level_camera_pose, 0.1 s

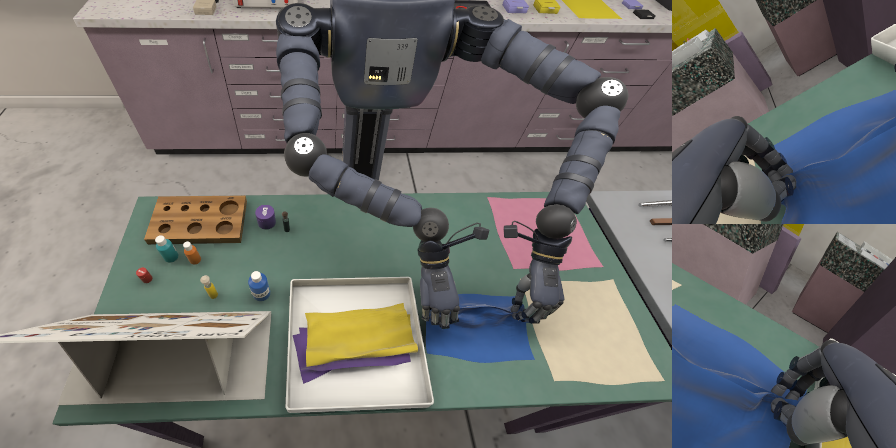R 272 775 325, 20 98 -7, 4 -8 -100, 0, tips 17 47 121, 23 61 125, 4 60 125, -12 54 121, -28 58 110. L 438 773 333, -19 98 -10, -5 9 100, 0, tips 16 -47 121, 16 -60 125, 4 -55 123, -12 -50 120, -28 -55 109. Base. Camera 826, 2 80 59, 100 -3 0
R568694331520598493504492400000t500500500i500500500m500500500r500500500l500500500 L609693333481598490495509600000t500500500i500500500m500500500r500500500l500500500 B500500500

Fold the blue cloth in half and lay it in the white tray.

R568691331520598493504492400000t503526485i498480492m500491496r500498499 L609691333481598491495509600000t504474484i503522491m501507497r500501500
